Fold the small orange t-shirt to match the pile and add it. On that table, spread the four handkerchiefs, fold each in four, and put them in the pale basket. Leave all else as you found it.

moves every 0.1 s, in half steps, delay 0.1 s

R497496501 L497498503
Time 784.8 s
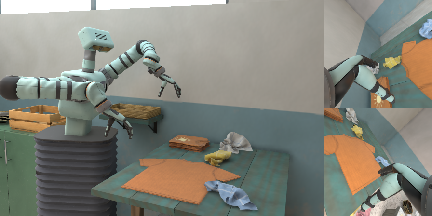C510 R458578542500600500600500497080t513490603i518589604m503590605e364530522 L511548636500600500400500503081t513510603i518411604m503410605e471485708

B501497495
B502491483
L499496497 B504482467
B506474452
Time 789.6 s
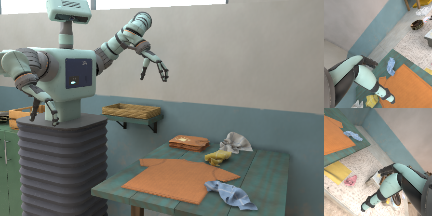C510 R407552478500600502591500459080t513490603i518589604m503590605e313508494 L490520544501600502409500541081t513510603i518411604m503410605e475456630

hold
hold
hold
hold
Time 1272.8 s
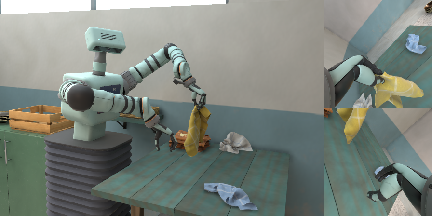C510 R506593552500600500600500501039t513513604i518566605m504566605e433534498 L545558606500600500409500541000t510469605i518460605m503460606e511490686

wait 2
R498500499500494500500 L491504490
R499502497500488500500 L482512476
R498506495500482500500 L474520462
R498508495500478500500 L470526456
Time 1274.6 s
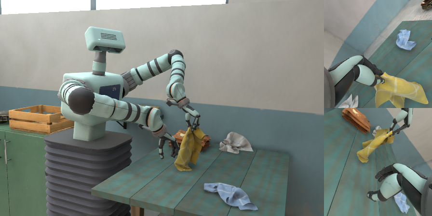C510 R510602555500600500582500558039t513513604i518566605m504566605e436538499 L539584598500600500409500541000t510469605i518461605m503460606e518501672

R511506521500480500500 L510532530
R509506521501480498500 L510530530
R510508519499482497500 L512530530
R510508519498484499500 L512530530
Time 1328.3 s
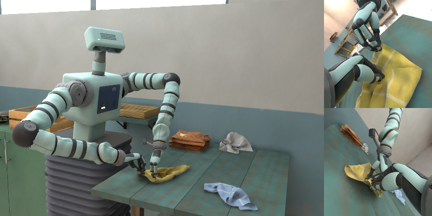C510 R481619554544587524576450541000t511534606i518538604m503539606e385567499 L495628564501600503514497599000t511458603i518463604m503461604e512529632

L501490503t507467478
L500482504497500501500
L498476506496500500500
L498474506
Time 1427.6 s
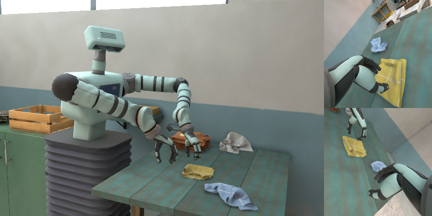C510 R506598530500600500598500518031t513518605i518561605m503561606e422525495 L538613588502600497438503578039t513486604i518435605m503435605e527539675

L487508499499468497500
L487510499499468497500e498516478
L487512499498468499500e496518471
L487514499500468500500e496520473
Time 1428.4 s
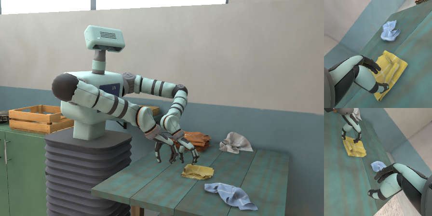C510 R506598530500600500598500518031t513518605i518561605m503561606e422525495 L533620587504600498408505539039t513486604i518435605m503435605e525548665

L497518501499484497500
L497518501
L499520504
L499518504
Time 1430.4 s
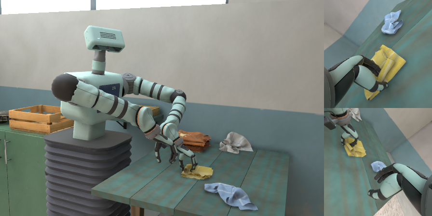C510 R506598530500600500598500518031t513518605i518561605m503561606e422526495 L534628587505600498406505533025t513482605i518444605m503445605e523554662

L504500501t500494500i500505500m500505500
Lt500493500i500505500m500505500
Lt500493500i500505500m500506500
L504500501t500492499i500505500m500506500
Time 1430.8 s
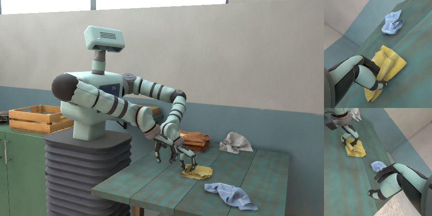C510 R506598530500600500598500518031t513518605i518561605m503561606e422526495 L534628586505600498406505533015t513478605i518450605m503451606e523554662

Lt500492499i500505500m500506499
Lt500492499i500505500m500506499
L501500503i500505500m500505500
Lt501494500i500506499m500505500
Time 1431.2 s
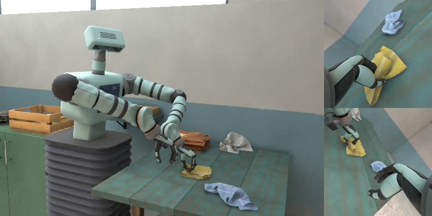C510 R506598530500600500598500518031t513518605i518561605m503561606e422525495 L535628586505600498406506533003t512472605i518455606m503457605e523554662

Lt501496500i500506498m500505500
Lt501492498m500502499
Lt501486496i499508497m501504498
hold
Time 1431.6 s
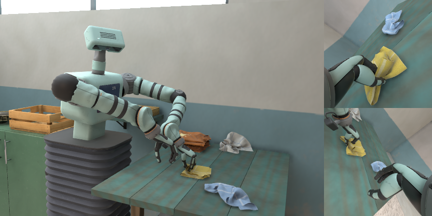C510 R506598530500600500598500518031t513518605i518561605m503561606e422526495 L535628586505600498406506533000t512471606i518458605m503460606e523554662

hold
hold
hold
L501494503
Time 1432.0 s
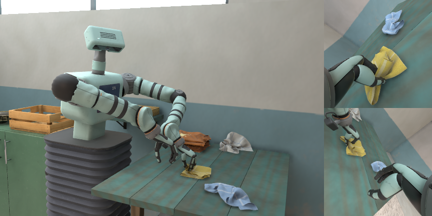C510 R506598530500600500598500518031t513518605i518561605m503561606e422526495 L535628586505600498406506533000t512471606i518459605m504460606e523553662

L502484501
L504478500
L504478501
L502476501
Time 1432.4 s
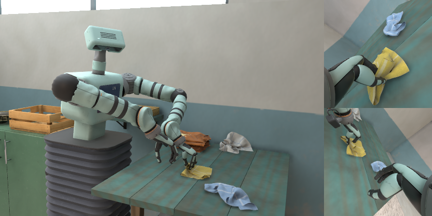C510 R506598530500600500598500518031t513518605i518561605m503561606e421525495 L536624586505600498406505532000t512471606i518459605m504460606e524551662

L502476501e503480499
L504478501
L504480501
L502486501
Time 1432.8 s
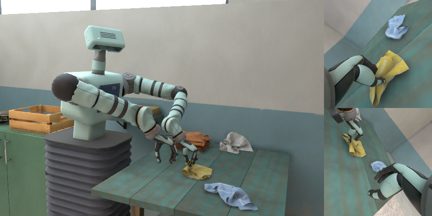C510 R506598530500600500598500518031t513518605i518561605m503561606e422525495 L537620586505600498406506533000t512471606i518459605m504460606e524548663

hold
hold
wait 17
L506490500
L517484496501500503500
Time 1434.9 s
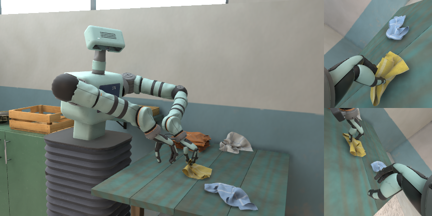C510 R506598530500600500598500518031t513518605i518561605m503561606e422525495 L538619585505600498406505533000t512471606i518459605m504460606e524547662

L524474492
L527464491501500503500
L526456493500500504500
L522452498
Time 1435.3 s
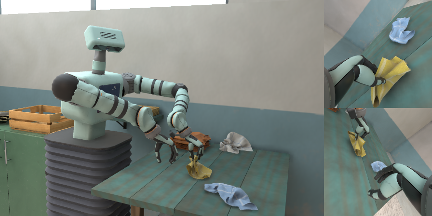C510 R506598530500600500598500518031t513518605i518561605m503561606e422525495 L544612583502600499405502533000t512471606i518459605m504460606e525543662

L515446499501500503500
L509444504501500503500
L506438511499502502500
L504430517499504502500e503454520
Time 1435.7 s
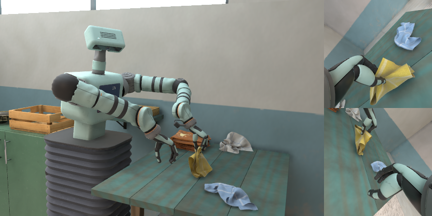C510 R506598530500600500598500518031t513518605i518561605m503561606e422525495 L547600584500600500406500533000t512471606i518459605m504459606e526536665

L503422520500504500500
L501418524500504500500
L501420526
L501422526502502501500
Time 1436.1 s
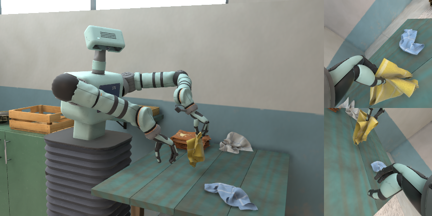C510 R506598530500600500598500518031t513518605i518561605m503561606e422525495 L548583588500600499407501536000t512471606i518459605m504459606e526525671

L498424527502504501500
L495426528
L492426531500502500500
L489426534500502500500
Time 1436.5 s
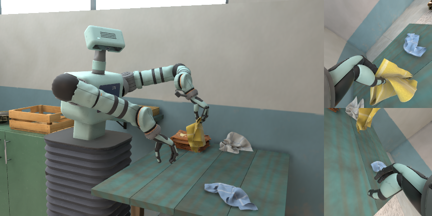C510 R506598530500600500598500518031t513518605i518561605m503561606e422525495 L547567594500600499407500538000t512471606i518459605m504459606e524515679

L485428537500502500500
L484430537500502500500
L483430538502504501500
L482432540
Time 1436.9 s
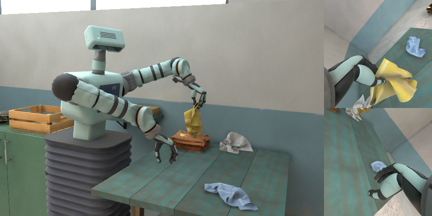C510 R506598530500600500598500518031t513518605i518561605m503561606e422525495 L544552602501600499408501540000t512471606i518459605m504459606e520507688

L484444535
L488462525
L493480512500502500500
hold
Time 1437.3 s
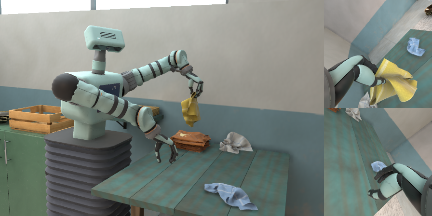C510 R506598530500600500598500518031t513518605i518561605m503561606e422525495 L541543608501600499409501541000t512471606i518459605m504459606e518503693

L499496502
hold
hold
hold
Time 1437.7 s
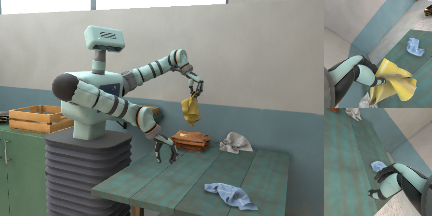C510 R506598530500600500598500518031t513518605i518561605m503561606e422525495 L541543608500600500409501541000t512471606i518459605m504459606e518503693

hold
L497498501
hold
hold
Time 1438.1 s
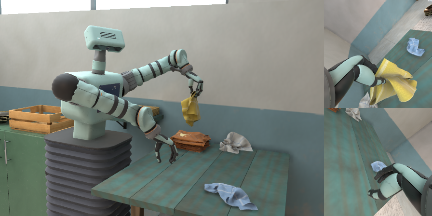C510 R506598530500600500598500518031t513518605i518561605m503561606e422525495 L541543608500600500409501541000t512471606i518459605m504459606e518503693

hold
hold
hold
hold
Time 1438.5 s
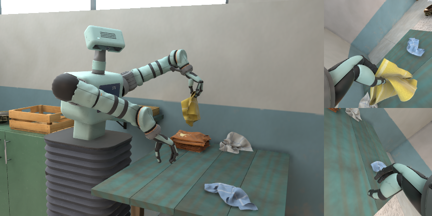C510 R506598530500600500598500518031t513518605i518561605m503561606e422525495 L541543608500600500409501541000t512471606i518459605m504459606e518503693

hold
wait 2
B500500501
B498498508
B496496518
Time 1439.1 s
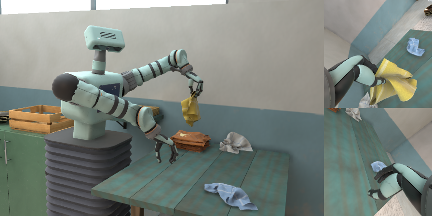C510 R507598531500600500598500519031t513518605i518561605m503561606e422525495 L541543609500600500408500540000t512471606i518459605m504459606e516503694

B493493530
B491491541
L495494502500500500500 B489489550
L497496501 B487486558
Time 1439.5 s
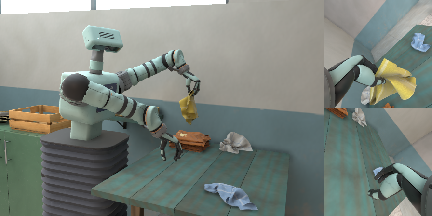C510 R513598541500600500595500531031t513518605i518561605m503561606e433525495 L538543623500600500404500529000t512471606i518459605m504459606e503503704

B485485565
B485484570
B484483574
B483482576
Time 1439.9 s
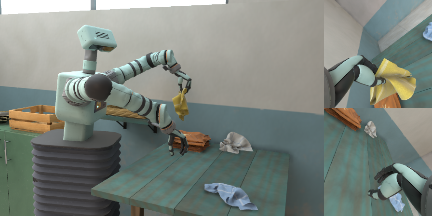C510 R520598560500600500586500551031t513518605i518561605m503561606e453525498 L527543645500600500400500508000t512471606i518459605m504459606e476503717

B484482576
B485483573
B485484569
B486486563
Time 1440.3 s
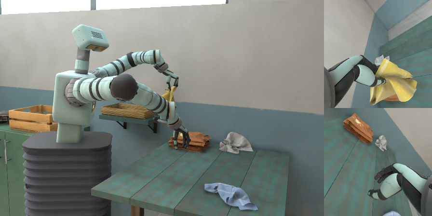C510 R524598581500600500573500569031t513518605i518561605m503561606e472525506 L511543666500600500401500485000t512471606i518459605m504459606e445503724

B487487556
B489489547
B492492537
B494494527
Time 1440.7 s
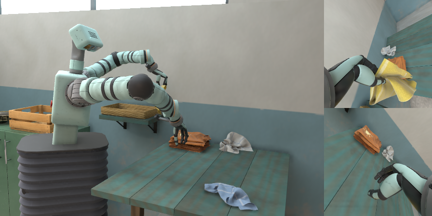C510 R523598595500600500561500579031t513518605i518561605m503561606e484525514 L498543677500600500405500470000t512471606i518459605m504459606e424503725

B497496515
L497498501
hold
hold
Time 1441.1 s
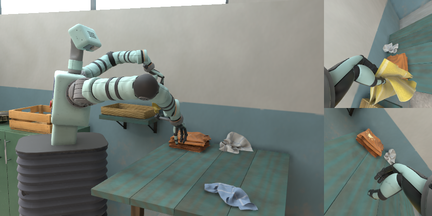C510 R524598598500600500559500581031t513518605i518561605m503561606e486525515 L496543679500600500405500468000t512471606i518459605m504459606e421503725

hold
hold
hold
hold
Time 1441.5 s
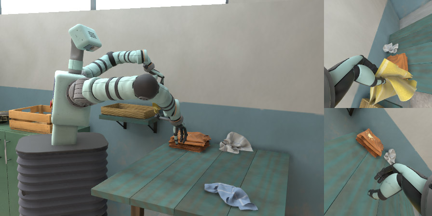C510 R523598598500600500559500580031t513518605i518561605m503561606e485525515 L496543679500600500405500468000t512471606i518459605m504459606e421503725

hold
L491496518500504500500
L482494536499508502500
L470492555499512504500
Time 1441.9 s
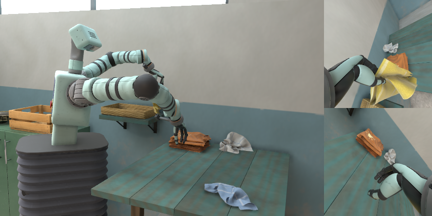C510 R524598598500600501559500581031t513518605i518561605m503561606e485525515 L495543683500600500404500471000t512471606i518459605m504459606e417504728

L463490572500516504500
L462492575500518504500
L462492571499518504500
L460492568500518504500
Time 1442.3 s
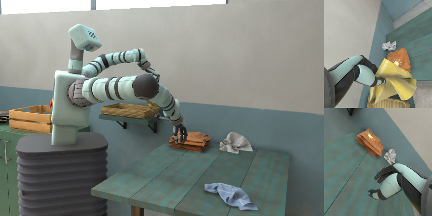C510 R523598598500600500559500581031t513518605i518561605m503561606e485525515 L487541698497600499401497484000t512471606i518459605m504459606e403508735

L459494566500518504500
L458494563500516504500
L457496561500516506500
L457496556500518506500
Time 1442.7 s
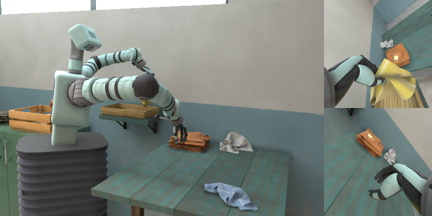C510 R524598598500600500559500581031t513518605i518561605m503561606e486525515 L477541713493600500400493497000t512471606i518459605m504459606e389511739

L457496556500518506500
L450496556502518507500
L446498556503518508500
L441500557502520507500
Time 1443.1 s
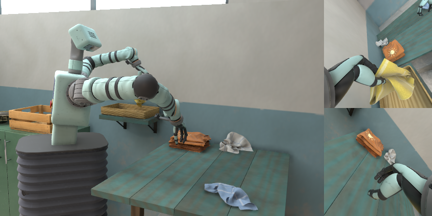C510 R524598598500600500559500581031t513518605i518561605m503561606e486525515 L467541726489599502401488511000t512471606i518459605m504459606e378512739

L441500557502520507500
L442500555503518510500
L442502550503518510500
L448502544503518510500
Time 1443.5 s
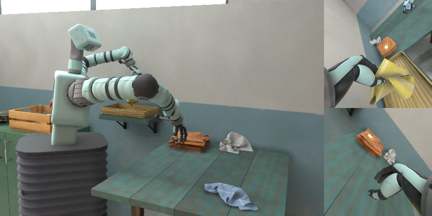C510 R523598598500600500559500581031t513518605i518561605m503561606e486525515 L454542738483599505405483526000t512471606i518459605m504459606e369512738

L456504536503518510500
L466504527503520508500
L476506518503518508500
L486514509505510510500
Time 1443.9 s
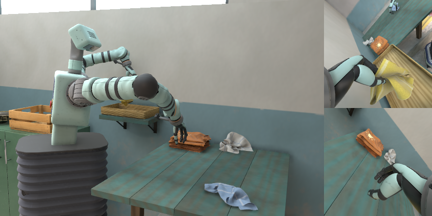C510 R523598598500600500559500581031t513518605i518561605m503561606e486525515 L446543746479597510411477539000t512471606i518459605m504459606e366512737

L492522503504502512500
L495530502506500513500
L497536501506500511500
L498536499505500510500
